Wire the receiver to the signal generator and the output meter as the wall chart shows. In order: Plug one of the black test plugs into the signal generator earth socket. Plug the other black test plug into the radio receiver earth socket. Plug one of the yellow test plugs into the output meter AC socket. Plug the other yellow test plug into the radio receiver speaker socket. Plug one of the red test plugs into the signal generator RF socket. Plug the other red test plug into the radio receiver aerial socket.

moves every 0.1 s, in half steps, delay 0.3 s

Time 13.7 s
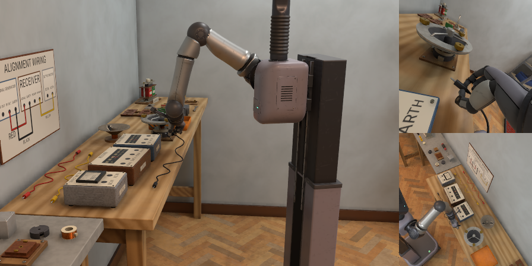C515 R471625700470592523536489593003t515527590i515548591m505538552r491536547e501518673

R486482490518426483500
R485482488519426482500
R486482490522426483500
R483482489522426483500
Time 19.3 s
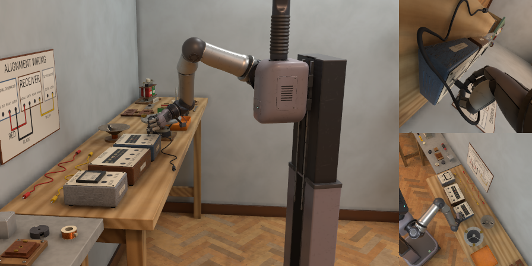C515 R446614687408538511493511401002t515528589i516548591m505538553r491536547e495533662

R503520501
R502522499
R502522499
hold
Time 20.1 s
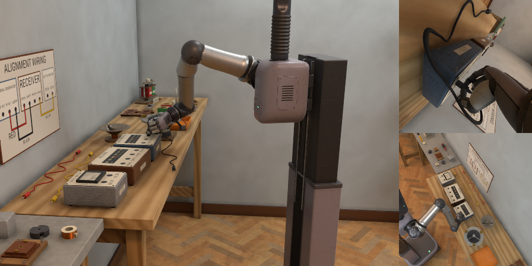C515 R446617687408538511492511401001t514530589i515548591m505538553r491536547e494536663

R502494499t501507497i501492496
Rt500499500i500501500
Rt499498500i500502500
Rt499497500i500503500
Rt499496500i499503500
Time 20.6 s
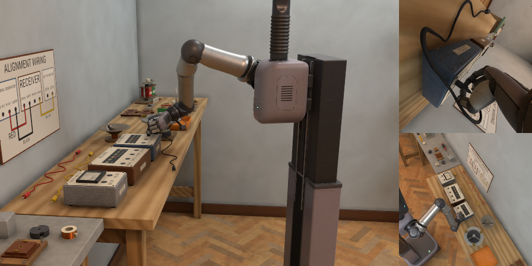C515 R446616687409539511492511401002t514528589i515549591m505538553r491536547e494535663

hold
Rt500499500i500503500m500500501r500500501
R505496497502498499500t500498501i499504500m500499504r500499504
R521484496502498496500t501498501m500500505r500498505
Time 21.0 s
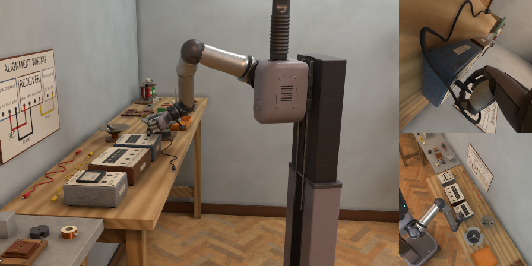C515 R446616687408539511492511401008t513524589i515553592m505538553r491536547e494535663

R537468495503494491500m500500505r500498506e519452504
R540450495507484474500i500501500m500500505e533430500
R533440495509472456500m500499504r500500504e544412505
R521434498512464442500m500499503e551412505
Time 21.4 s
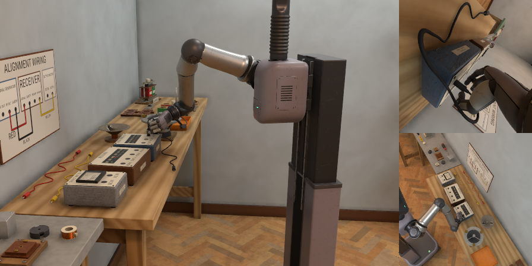C515 R448615687409540511494512401012t514522590i514557592m505537558r491534552e496532662

R512432499515460435500e548424504
R507430500516460434500e540442507
R507430500518460433500e529462505
R508434494518460433500e514484496
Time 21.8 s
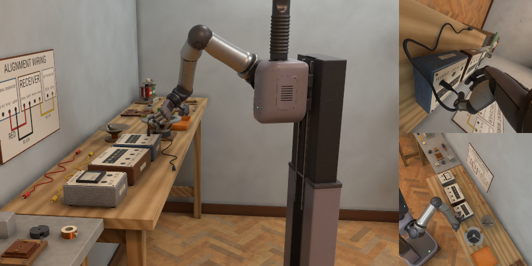C515 R453606686422563498515516402012t514522590i514557592m505536562r491534555e503519663

R512438482517460436500e504500488
R525446455515458447500e513490487
R539456424511454462500e529470490
R553470398506448477500e544456495
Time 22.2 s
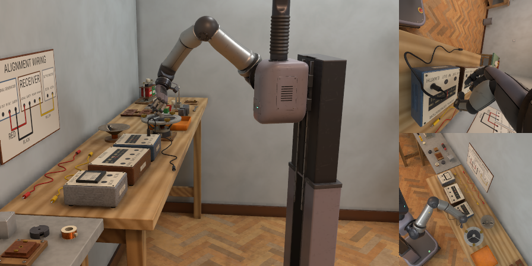C515 R455596685451587491542514411012t514522590i514557592m505536562r491534556e506514663

R559486382501442487500e546454501
R560500374499434491500e539464501
R558510370497428492500e526476500
R555522373496424493500e511494491
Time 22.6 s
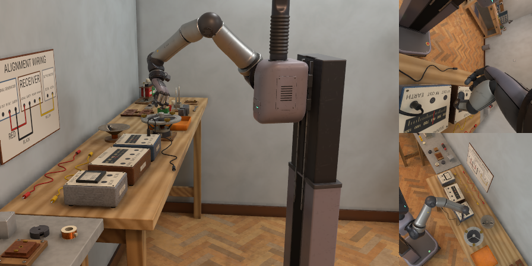C515 R462590671471594485567509426012t514522590i514557592m505536562r491534556e512509661

R552540379496424493500e495514474
R543570402496424493500
R532600429496428493500
R517624460496432493500
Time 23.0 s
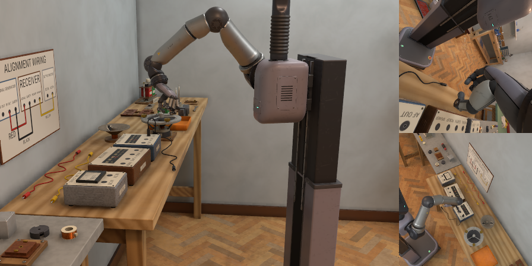C515 R471594650483595474591505459012t514522590i514557592m505536562r491534556e515507660

R507634481496440493500
R502622492498456497500
R502600496499472498500
R502564496500486500500
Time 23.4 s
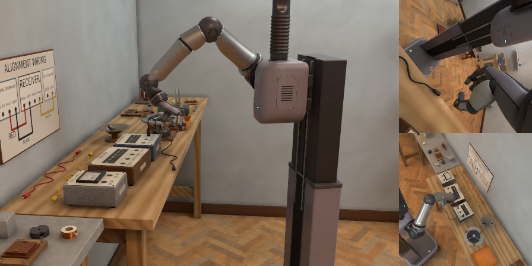C515 R476611641498595468600501497012t514522590i514557592m505536562r491534556e506519654

R503534498
hold
hold
hold
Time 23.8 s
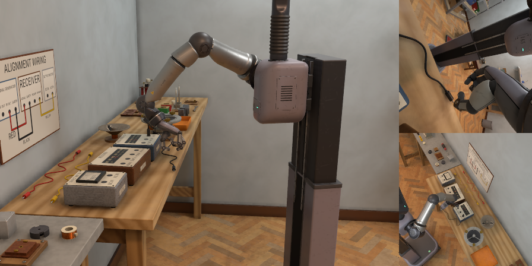C515 R476625640504595468600500510012t514522590i514557592m505536562r491534556e501529652

hold
R502520492500496500500
R502542484500490500500
R502562477500488500500
R503568476498488501500
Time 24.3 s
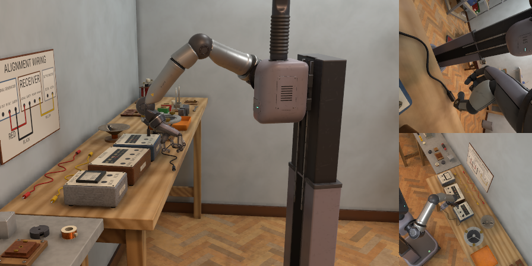C515 R476626640503595468599500510012t514522590i514557592m505536562r491534556e501529652

R505560478
R505546482
R503528491
hold
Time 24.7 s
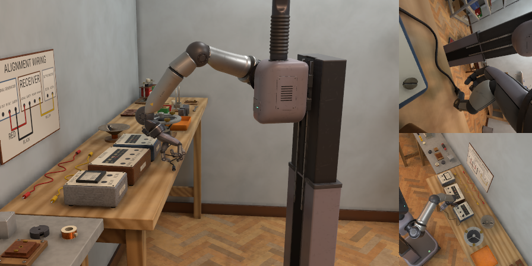C515 R476636637506595468599500517012t514522590i514557592m505536562r491534556e498538650

R502504499
Rt500504501i500496500
Ri501495500
Ri501495500
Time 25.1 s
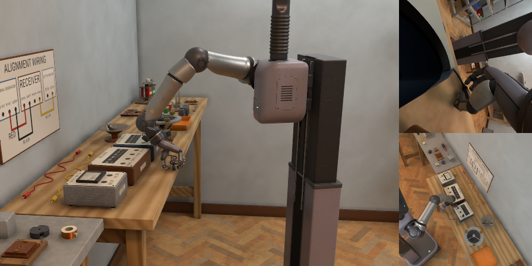C515 R476639635505594468599500517012t514522590i514557592m505536562r491534556e498541649

Rt501503500i501495500
Ri500495500
Ri500500499
R502500499t501502500i500501499
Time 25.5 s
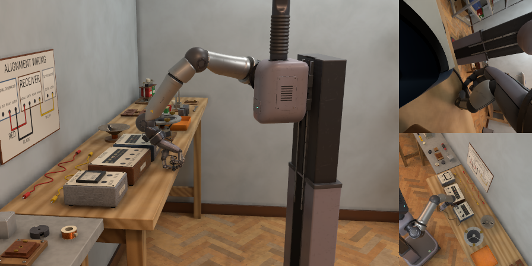C515 R476639635505594468599500517006t514526590i515552592m505536562r491534556e498541649

Rt501500499i501496498
Rt501505497i501491496m500500498r500500498
Rt502510495i503486493m500500497
Rt501512495i503485492r500500497
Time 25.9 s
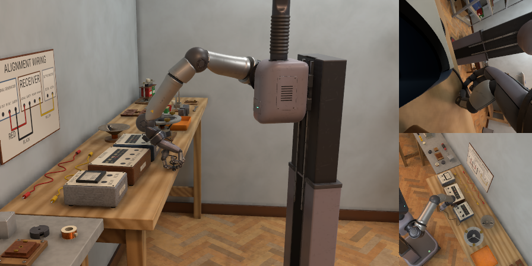C515 R476640635505594468599500517004t514528590i515552592m505536562r491534556e498541649

Rt501511495m500500497
Ri503486492m500500497r500500498
Rt502510495i503486492r500500498
Rm500500497r500500498
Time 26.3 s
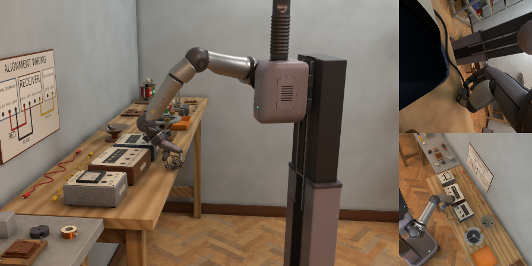C515 R477640635506594468599500517000t515531588i515549591m505536559r491534553e498541649

Ri503485492r500500498
hold
Rm500501498r500501498
R499500498500500500500
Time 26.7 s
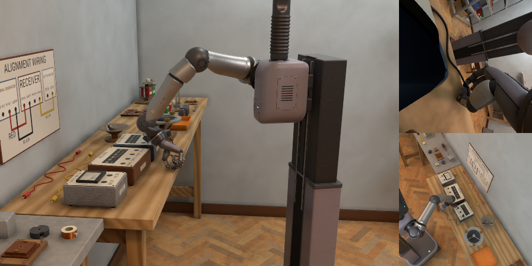C515 R477640635506594468599500517000t515532588i515549591m506536555r491534550e498541649

hold
Rt501510495i503485491m500501499r500501498
hold
R500500500
hold
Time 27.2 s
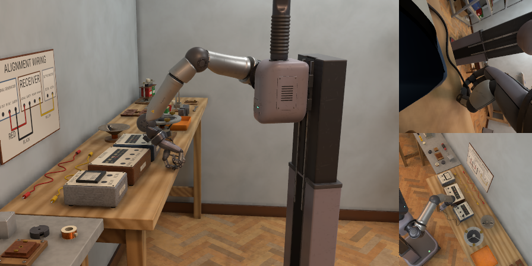C515 R477640635506594468599500517000t515532588i515548592m506537553r491535549e498541649

hold
hold
hold
Rt501505498i502491495m500499502r500499502
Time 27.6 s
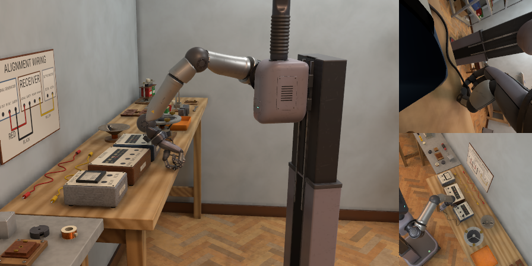C515 R477640635506594468599500517000t515532588i516548592m506538553r491536547e498541649

Rt500496501i500502498m500500505r500499504
Rt500490503i499509499m500499508r500500506
Ri497511500m500500505r500500506
R500498500t500491503m500500504r500499504
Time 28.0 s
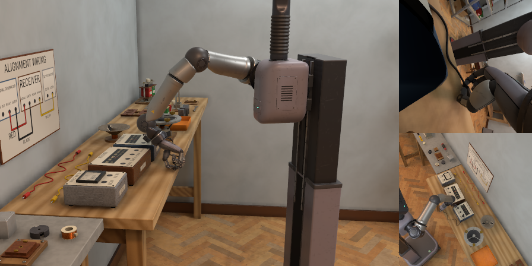C515 R478640635506594468599500517000t515532588i517547592m506538555r491535549e498541649

Rt500494501i499503500m500499503r500499503
Rt500495501
Rt500495501
hold
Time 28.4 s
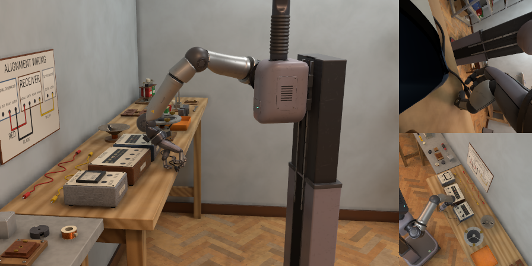C515 R477639636506594468599500517012t514523590i514558592m506537561r491534555e498540649

hold
R500496500
R496472508
R489446517501500502500t500499501
R487424523t500502500
R490420525
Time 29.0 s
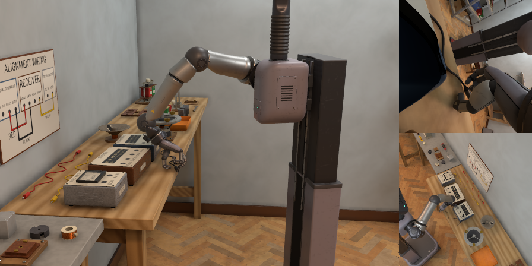C515 R477639636506594468599500517015t514519591i514557591m506536563r491534555e498540649

R493440519
R498464511502500499500
hold
hold
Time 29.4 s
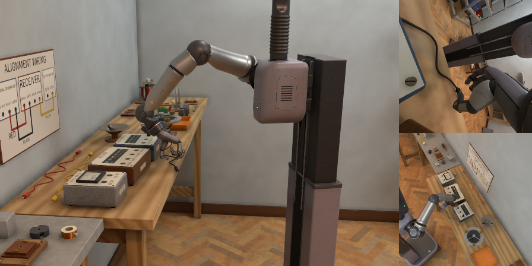C515 R475628639505595468599501517014t514520591i514557591m506536563r491534555e501531650

hold
hold
R503512498500488500500
R506526494500476500500
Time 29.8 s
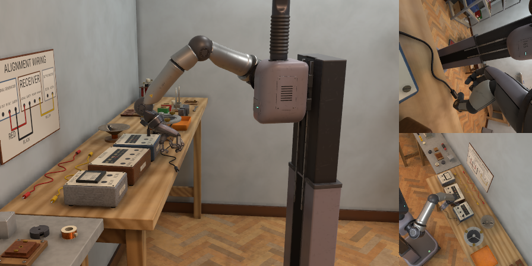C515 R475625640505595469599500517013t514521591i514557591m506536563r491534555e501531650

R507538493499466498500
R508542490499460498500
R507546488498464501500
R508548487498470501500
R508546487500482500500
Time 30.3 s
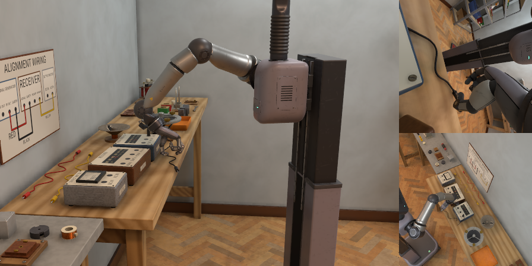C515 R475629639510595469596500529013t514521591i514557591m506536563r491534555e500535648

R507538488500490500500
R506524491
R504512495
hold
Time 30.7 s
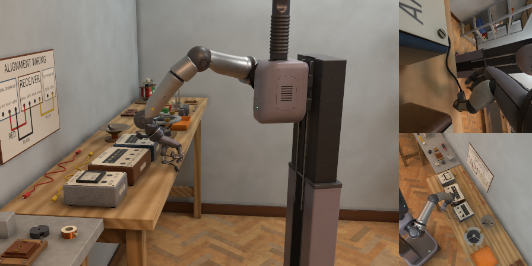C515 R477637638515594471590500544013t514521591i514557591m506536563r491534555e499542645

Rt500504500i500496501
hold
Ri501495500
Rt501503500i501495500
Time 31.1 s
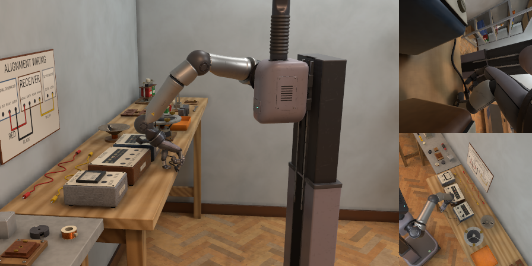C515 R477639637515595471589500545013t514521590i514557591m506536563r491534555e499543645

Ri501495500
Rt501502500i500500499
Rt501502500i500501499
Rt500503500
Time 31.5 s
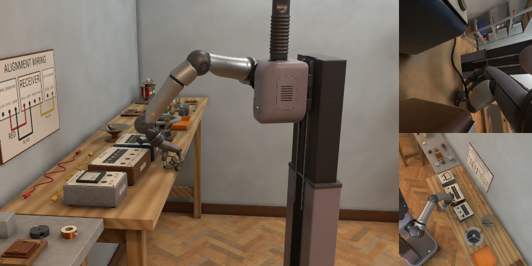C515 R477639637515595471589500545006t514526590i515552592m506536563r491534555e499543645

hold
Rt500503501
hold
Rt501503501
hold
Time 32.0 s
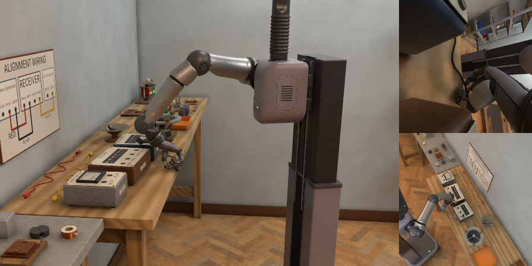C515 R477639637515595471589500545003t514529590i515553592m506536563r491534555e499543645

Rt501502500
Rt500502500
Rt500502500
hold
Rt501502500
hold
Rt501502500
Rt500502501
Rt500502501
Rt500502501
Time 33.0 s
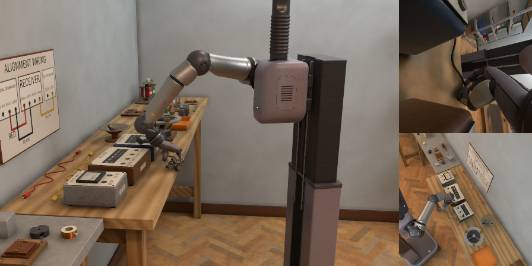C515 R477639637515595471589500545000t515534590i515553592m506536563r491534555e499543645

Rt500500499i500497499
Rt501505496i501491496m500500498r500500498
Rt502510493i502486493m500500497
Rt502511493i503486493r500500497
Rm500500497
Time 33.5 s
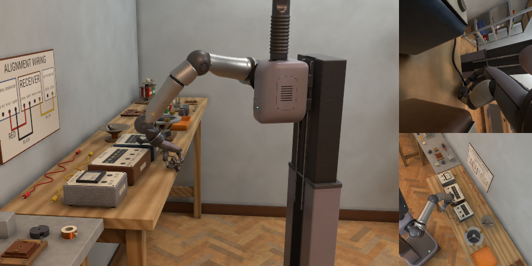C515 R477639637515595471589500545000t514536590i515553591m506536563r491534555e499543645

Rm500500497r500500498
Rr500500498
Rm500500497r500500498
Rr500500498
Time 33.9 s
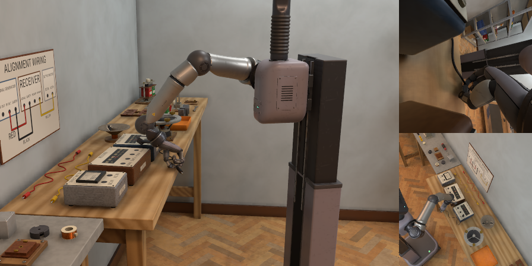C515 R478640637515594471589500545000t515539588i515551591m506536558r491534552e499543645

Rm500500497r500500498
Rr500501498
Rm500501498r500501498
Rr500501498
Rm500501499
R500500500500500500500m500501499r500501499
hold
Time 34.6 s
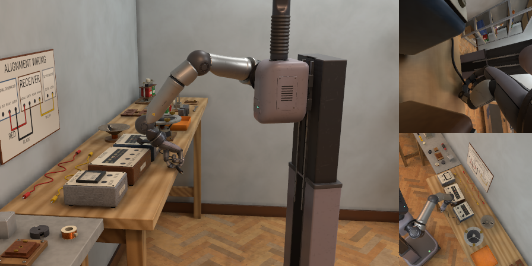C515 R478640637515594471589500545000t515539588i515551591m506537553r491535548e499543645

hold
hold
hold
hold
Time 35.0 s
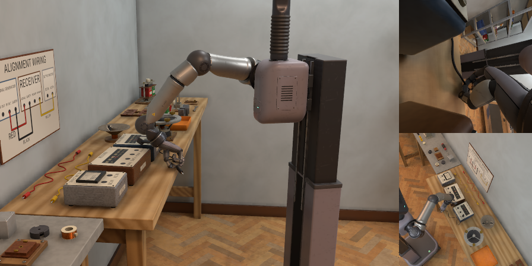C515 R478640637515594471590500545000t515539588i515550591m506538553r491536547e499543645

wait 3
Rt501503498i502492496m500499502r500499502
Rt500492501i500500499m500498506r500499504
Rt499484504i499506501m500499506r500498508
R500500500t499483504i498508501m500499507
Rt499485503m500500505
Rt500488501
Rt500491501i500501500
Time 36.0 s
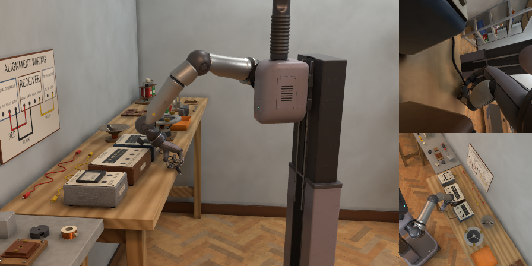C515 R477640637515594471589500545001t514531589i515553591m506536558r492534553e499543645

hold
Rt501496500i500499500
Rt501498500
hold
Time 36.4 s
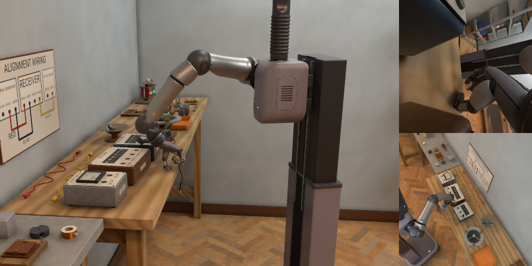C515 R478640637515594471590500545015t514519590i514558592m506536562r491534555e499543645

Rt501500501
Rt501501501
Rt501502501
hold
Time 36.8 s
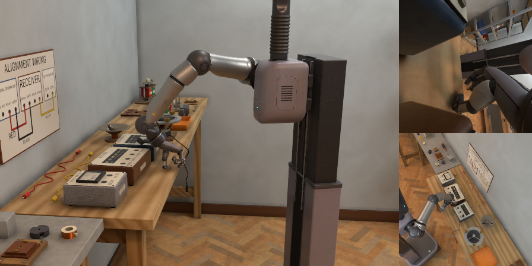C515 R478640637515594471589500545016t514518589i514557592m506536562r491534555e499543645

Rt501502501
hold
R503500501
R499480506t501501501
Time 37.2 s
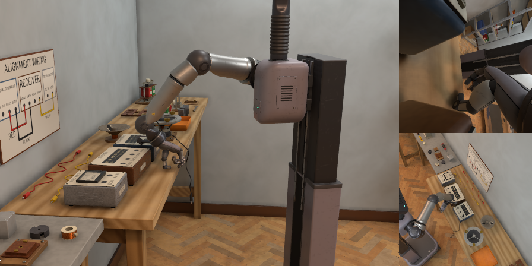C515 R477640637515594471589500545014t514520590i514557592m506536562r491534555e499543645

R493452514500500500500
R487428520
R487418523t500501500
R490434518
